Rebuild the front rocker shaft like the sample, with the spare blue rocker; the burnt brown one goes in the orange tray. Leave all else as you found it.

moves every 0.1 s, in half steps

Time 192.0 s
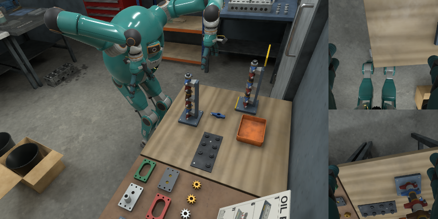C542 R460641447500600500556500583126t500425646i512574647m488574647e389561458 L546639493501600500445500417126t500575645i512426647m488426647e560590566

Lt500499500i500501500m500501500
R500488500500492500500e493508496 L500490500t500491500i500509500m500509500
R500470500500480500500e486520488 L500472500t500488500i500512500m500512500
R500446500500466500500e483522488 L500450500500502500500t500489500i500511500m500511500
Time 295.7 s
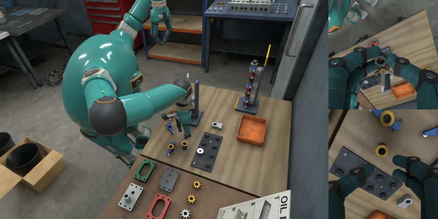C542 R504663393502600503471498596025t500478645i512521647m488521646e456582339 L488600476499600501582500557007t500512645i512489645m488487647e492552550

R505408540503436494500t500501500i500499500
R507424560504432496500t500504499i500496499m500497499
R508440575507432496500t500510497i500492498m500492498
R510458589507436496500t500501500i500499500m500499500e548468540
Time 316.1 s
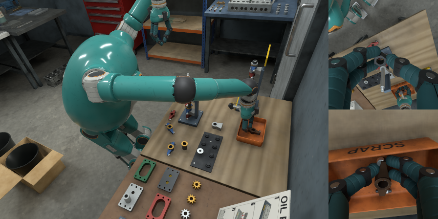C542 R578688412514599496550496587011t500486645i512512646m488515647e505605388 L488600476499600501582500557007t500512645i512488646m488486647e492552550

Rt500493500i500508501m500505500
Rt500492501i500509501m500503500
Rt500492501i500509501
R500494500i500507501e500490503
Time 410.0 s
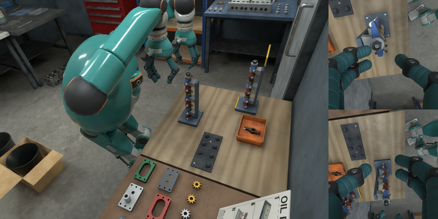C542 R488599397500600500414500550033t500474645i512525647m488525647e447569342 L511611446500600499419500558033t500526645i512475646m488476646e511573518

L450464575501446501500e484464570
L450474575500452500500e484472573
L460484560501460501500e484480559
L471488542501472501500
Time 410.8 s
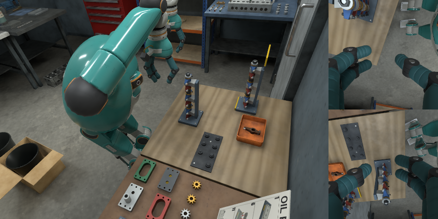C542 R488599397500600500414500550033t500474645i512525647m488525647e447569342 L499604464500600499402500519033t500526645i512475646m488476646e507565536

hold
hold
hold
hold
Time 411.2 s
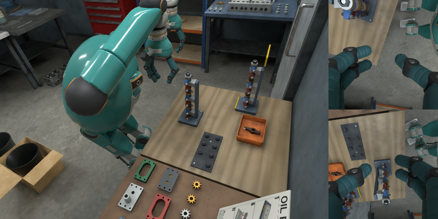C542 R488599397500600500414500550033t500474645i512525647m488525647e447569342 L499604464500600500402500519033t500526645i512475646m488476646e507565535

hold
hold
hold
hold
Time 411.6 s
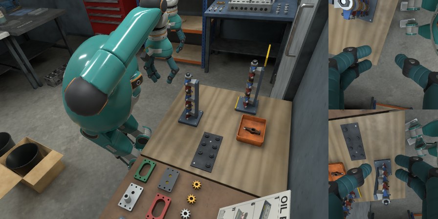C542 R488599397500600500414500550033t500474645i512525647m488525647e447569342 L499604464500600500402500519033t500526645i512475646m488476646e507565535

done
